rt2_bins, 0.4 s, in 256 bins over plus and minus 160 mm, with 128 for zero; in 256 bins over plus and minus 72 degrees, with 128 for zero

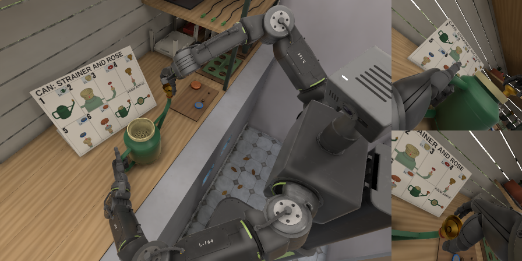R 598 -81 231, 0 -1 -100, 90 -43 0, 58, tips 12 4 104, 20 74 106, 5 75 105, -8 34 55, -18 33 50. L 584 181 99, -4 -100 1, -100 4 -1, 0, tips 57 -79 67, 19 -36 49, 4 -35 44, -10 -35 44, -24 -39 54. Base. Camera 220 442 834, 24 -54 -81, -85 -51 9

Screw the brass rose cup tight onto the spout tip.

0 128 129 128 128 129 208 70 128 128 128 128 128 128 128 128 128 128 128 128 128 128 128 128 128 128 128 128 128 255 128 128 128 128 128 128 128 128 128 128 128 128 128 128 128 128 128 128
